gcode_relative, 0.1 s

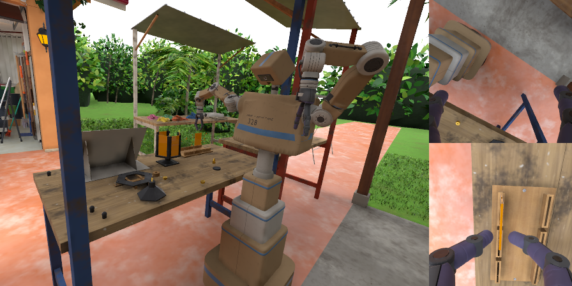R -133 -759 184, -1 0 -100, 1 100 0, 18, tips 0 -17 146, 0 17 147. L 315 283 410, 0 0 -100, 82 57 0, 126, tips 0 75 146, 0 -74 147. Base. Camera 1096 564 515, -72 -65 -24, -69 72 9

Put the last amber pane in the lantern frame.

T1 G91 G1 X0.4 Y-0.1 Z-9.6 A-0.1 B-0.3 C0.0 S18.0
